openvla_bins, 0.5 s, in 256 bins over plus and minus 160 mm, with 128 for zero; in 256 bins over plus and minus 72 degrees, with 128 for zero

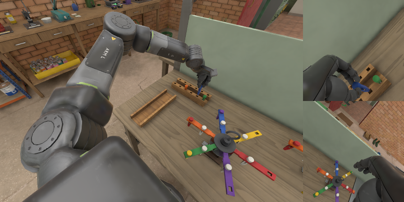R 495 38 60, 2 66 75, 71 -54 45, 96, tips 15 -12 123, 21 106 124, 4 106 125, -13 107 122, -28 104 102. L 276 -86 678, 2 66 75, -86 39 -32, 11, tips 15 -34 124, 24 -58 125, 6 -61 126, -10 -40 63, -21 -40 56. Base. Head 45 48. Camera 589, -2 -66 -75

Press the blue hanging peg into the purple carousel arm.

128 128 128 128 128 128 255 128 128 128 128 128 128 128 128 128 128 128 128 128 128 128 124 130 49 129 139 140 0 128 126 128 128 129 128 127 129 127 128 127 124 127 128 126 128 128 128 128 128
